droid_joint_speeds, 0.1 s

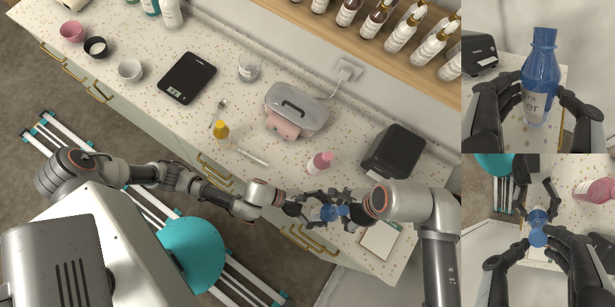R joints 101 41 -95 87 -81 93 -167, 572 -221 215, 0 0 -100, 84 55 0, 25, tips 0 -22 145, 23 16 146, 0 21 147, -23 17 146. L joints 22 0 -60 97 -1 -29 110, 563 -206 81, 58 -79 -17, -81 -59 0, 52, tips 0 37 145, 23 -33 147, 0 -33 146, -23 -34 147. Torso joints 731. Base. Camera 297 -80 938, 17 25 -95, 79 -62 -2

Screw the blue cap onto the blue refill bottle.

[0.00, 0.00, 0.00, 0.00, 0.00, 0.00, 0.00, 0.92, 0.000, 0.000, 0.000, 0.000, 0.000, 0.000, 0.000, 0.000, 0.000, 0.000, 0.000, 0.000, 0.00, 0.00, 0.00, 0.00, 0.00, 0.00, 0.00, 0.70, 0.000, 0.000, 0.000, 0.000, 0.000, 0.000, 0.000, 0.000, 0.000, 0.000, 0.000, 0.000, 0.000, 0.000, 0.000, 0.00]
